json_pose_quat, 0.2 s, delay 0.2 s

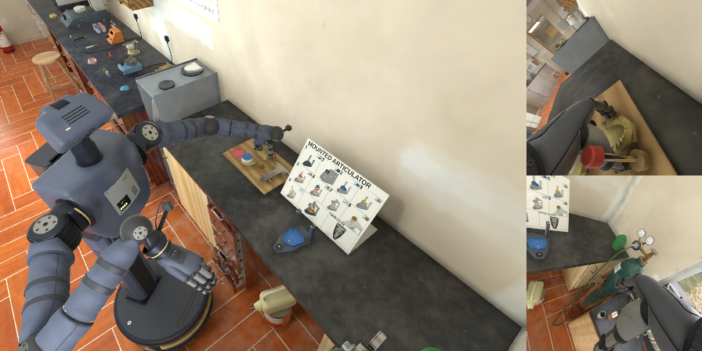R 472 -189 1169, 0 0 -100, 100 0 0, 96, tips 15 -12 123, 21 106 124, 4 106 125, -13 107 122, -28 104 102. L 415 655 882, 0 0 -100, 84 -54 0, 77, tips 15 -1 125, 23 -93 125, 6 -93 125, -10 -40 66, -22 -39 60. Base. Camera 780 -496 1973, -21 65 -73, 95 30 -1
{"right": {"position": [0.472, -0.189, 1.169], "rotation": [0.000, -0.707, -0.707, 0.000], "gripper": 0.096, "thumb": [0.015, -0.012, 0.123], "index": [0.021, 0.106, 0.124], "middle": [0.004, 0.106, 0.125], "ring": [-0.013, 0.107, 0.122], "little": [-0.028, 0.104, 0.102]}, "left": {"position": [0.415, 0.655, 0.882], "rotation": [0.001, -0.877, -0.480, 0.000], "gripper": 0.077, "thumb": [0.015, -0.001, 0.125], "index": [0.023, -0.093, 0.125], "middle": [0.006, -0.093, 0.125], "ring": [-0.010, -0.040, 0.066], "little": [-0.022, -0.039, 0.060]}, "base": [0.000, 0.000, 0.000]}

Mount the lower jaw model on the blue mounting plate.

{"left": {"gripper": 0.070, "thumb": [0.015, -0.004, 0.125], "index": [0.023, -0.090, 0.126], "middle": [0.006, -0.087, 0.125], "ring": [-0.010, -0.040, 0.067], "little": [-0.021, -0.039, 0.060]}}
